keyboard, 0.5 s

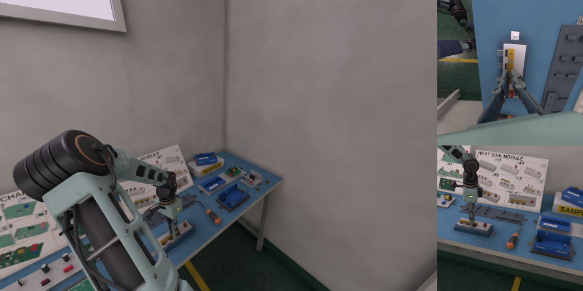R -204 647 489, 0 100 0, -87 0 49, 8. Base. Camera 1569, 0 42 91, 100 0 0

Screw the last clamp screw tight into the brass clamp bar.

> w1 e63 x3
